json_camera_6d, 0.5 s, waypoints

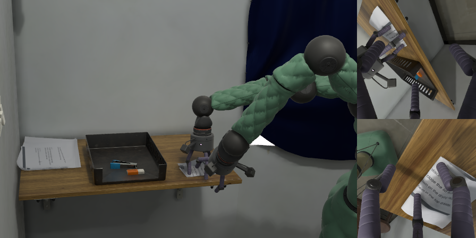R 82 194 1784, -1 97 24, -99 -5 15, 72. L 113 180 1620, -21 46 86, 15 89 -44, 102. Camera 1591, 4 -95 -30
{"right": {"position": [0.082, 0.194, 1.784], "rotation": [-0.154, 0.234, -0.960, -0.988, -0.051, 0.147], "gripper": 0.072}, "left": {"position": [0.113, 0.180, 1.620], "rotation": [0.967, -0.036, 0.253, 0.148, 0.886, -0.439], "gripper": 0.102}}

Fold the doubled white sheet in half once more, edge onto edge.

{"right": {"position": [0.081, 0.199, 1.788], "rotation": [-0.155, 0.233, -0.960, -0.988, -0.052, 0.147], "gripper": 0.072}, "left": {"position": [0.113, 0.180, 1.620], "rotation": [0.967, -0.036, 0.252, 0.148, 0.886, -0.439], "gripper": 0.102}}
